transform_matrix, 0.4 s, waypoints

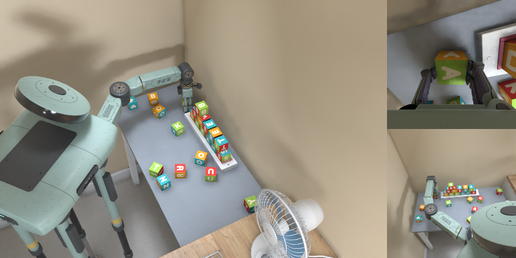R 869 -149 26, 0 0 -100, -82 -58 0, 50. Camera -559 -819 1620, 60 27 -75, 39 -92 -1
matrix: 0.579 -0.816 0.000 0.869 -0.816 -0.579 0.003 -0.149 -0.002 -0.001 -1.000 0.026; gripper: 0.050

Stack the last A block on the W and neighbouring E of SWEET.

matrix: 0.532 -0.846 0.002 0.863 -0.846 -0.532 0.001 -0.157 0.000 -0.003 -1.000 0.126; gripper: 0.042
